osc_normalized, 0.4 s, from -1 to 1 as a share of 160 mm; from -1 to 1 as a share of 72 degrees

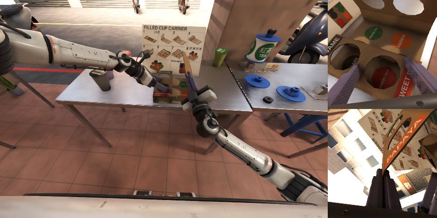R 595 -102 972, 97 17 18, 2 68 -74, 2. L 645 18 874, 36 -63 -69, -87 -49 0, 96. Base. Camera 145 2 1264, 64 2 -77, 3 -100 0

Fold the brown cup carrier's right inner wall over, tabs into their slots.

[0.004, 0.148, -0.140, -0.327, 0.011, -0.001, 1.00, 0.000, 0.000, 0.000, 0.000, 0.000, 0.000, -0.50, 0.000, 0.000, 0.000]
